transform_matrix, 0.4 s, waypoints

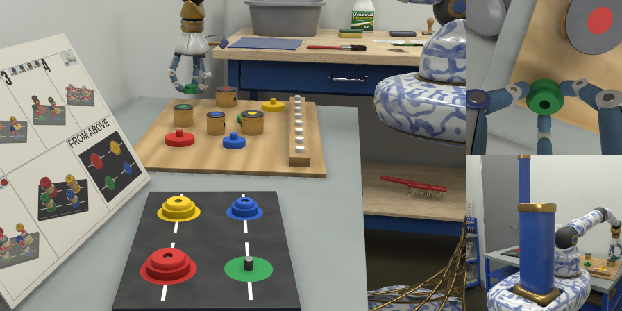R 707 -66 57, 4 -1 -100, 0 100 -1, 41, tips 0 -28 146, 25 14 146, -25 14 146. Base. Camera 313 1384 399, 18 -92 -34, -98 -19 0
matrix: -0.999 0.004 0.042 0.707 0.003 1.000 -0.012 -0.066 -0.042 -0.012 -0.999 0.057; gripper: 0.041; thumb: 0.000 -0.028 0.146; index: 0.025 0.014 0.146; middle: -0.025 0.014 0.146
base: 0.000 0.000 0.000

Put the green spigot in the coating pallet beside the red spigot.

matrix: -0.999 0.004 0.041 0.662 0.003 1.000 -0.012 0.021 -0.041 -0.012 -0.999 0.092; gripper: 0.026; thumb: 0.000 -0.016 0.142; index: 0.009 0.005 0.139; middle: -0.009 0.005 0.139
